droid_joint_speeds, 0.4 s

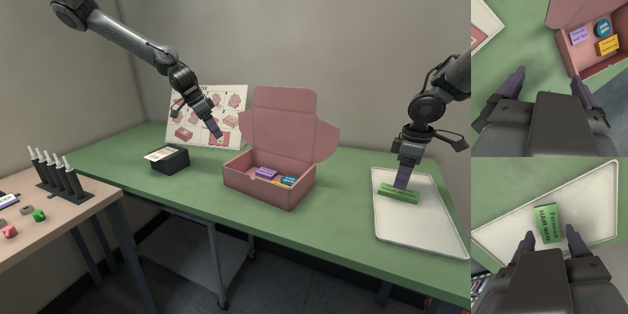R joints 22 43 -44 65 -58 -31 2, 410 -391 61, 0 4 -100, 99 -17 0, 64. L joints 43 59 -93 109 -26 -22 73, 348 196 159, 21 -37 -90, -70 -70 13, 94. Torso joints 692. Base. Camera -307 -278 445, 77 47 -44, 49 -87 -7

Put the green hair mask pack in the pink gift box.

[0.02, -0.04, -0.03, -0.10, 0.06, 0.02, -0.08, 0.32, 0.00, 0.00, 0.00, 0.00, 0.00, 0.00, 0.00, 0.00, 0.000, 0.000, 0.000, 0.000]
